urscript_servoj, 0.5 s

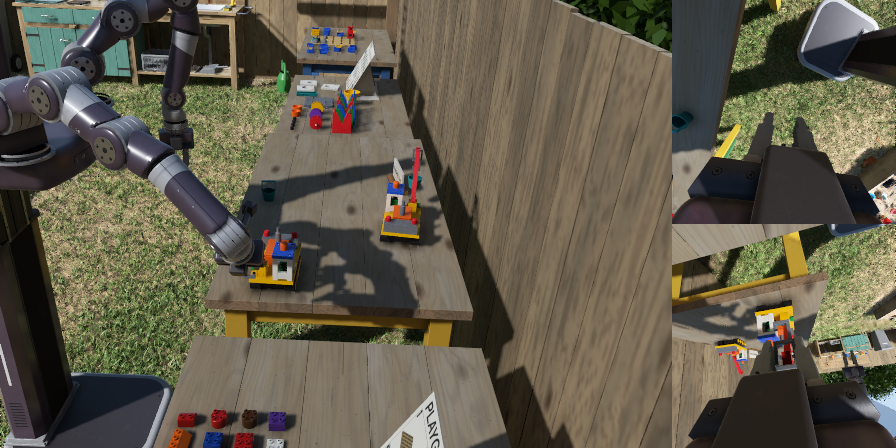R joints 26 73 30 24 -137 -80 -133, 549 -261 990, 3 73 -68, -100 4 0, 31. L joints 20 43 13 139 0 -15 -98, 270 266 982, -1 0 -100, -98 -22 1, 30. Torso joints 879. Base. Camera 731 -1386 1677, 1 89 -46, 100 1 4
servoj([0.4555, 1.2743, 0.5271, 0.4170, -2.3919, -1.3957, -2.3127]) # right
rq_move(172) # right
servoj([0.3560, 0.7564, 0.2354, 2.4192, 0.0021, -0.2663, -1.7064]) # left
rq_move(173) # left
set_torso([0.879])
set_base([0.000, 0.000, 0.0000])

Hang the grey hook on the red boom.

servoj([0.4250, 1.2210, 0.5776, 0.4499, -2.3806, -1.3565, -2.3096]) # right
rq_move(255) # right
set_base([0.000, 0.000, 0.0002])
